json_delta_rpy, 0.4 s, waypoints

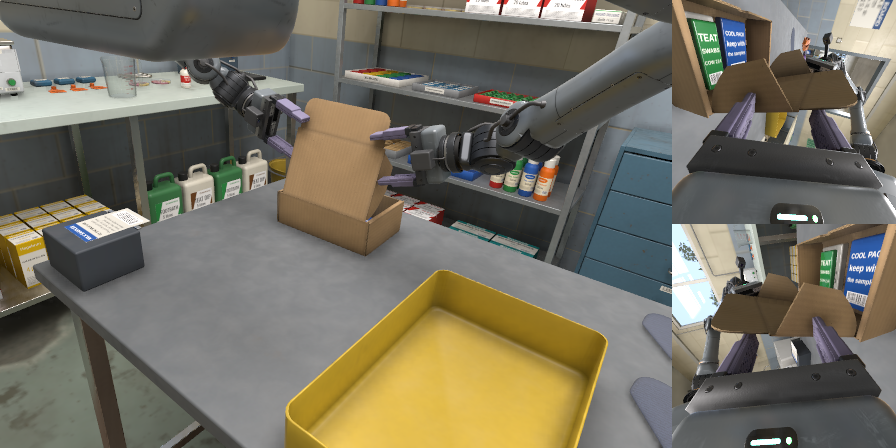R 410 -107 194, 1 95 -30, 4 -30 -95, 77. L 418 102 194, -7 -95 -30, -6 -30 95, 77. Base. Camera -334 -442 451, 78 44 -45, 53 -85 7

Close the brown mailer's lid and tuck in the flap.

{"right": {"position": {"x": 47.6, "y": 1.1, "z": -32.6}, "rotation": {"roll": 1.3, "pitch": 26.2, "yaw": 0.2}, "grip": 0.81}, "left": {"position": {"x": 46.6, "y": -4.0, "z": -32.3}, "rotation": {"roll": 0.2, "pitch": 26.2, "yaw": -0.1}, "grip": 0.81}, "base": {"forward": 0.1, "left": 0.0, "turn_left": 0.0}}
